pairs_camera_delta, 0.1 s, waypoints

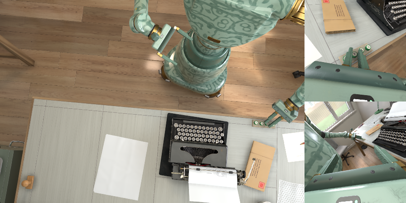R 126 -215 1158, 84 51 17, -53 84 12, 110. L 582 109 1359, -58 67 46, -71 -70 12, 17. Base. Camera 1384, 0 -18 -98

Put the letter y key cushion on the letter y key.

R: position x=+0 y=+0 z=+0 | L: position x=-12 y=-4 z=-40 rotation rx=+0.4 ry=+0.6 rz=+0.3 grip=-2 | base forward=+0 left=+0 turn_left=+0.0
